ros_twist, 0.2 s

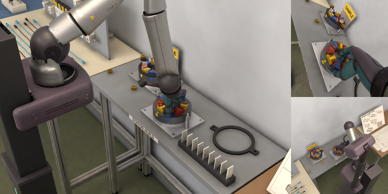R 458 -85 924, 0 0 -100, 77 64 0, 44, tips 16 16 124, 24 75 125, 6 76 125, -10 41 59, -22 40 54. Base. Camera -268 -969 1806, 46 67 -58, 81 -58 -2

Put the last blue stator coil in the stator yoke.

twist: {linear: {x: -0.002, y: 0.001, z: 0.000}, angular: {x: 0.00, y: 0.00, z: 0.00}}
gripper: {position: 0.048}
thumb: {thumb_x: 0.001, thumb_y: 0.008, thumb_z: 0.001}
index: {index_x: 0.000, index_y: 0.000, index_z: 0.000}
middle: {middle_x: 0.000, middle_y: 0.000, middle_z: 0.000}
ring: {ring_x: 0.003, ring_y: 0.000, ring_z: 0.014}
little: {little_x: 0.004, little_y: -0.008, little_z: 0.011}
cmd_vel: {linear: {x: 0.000, y: 0.000}, angular: {z: 0.00}}
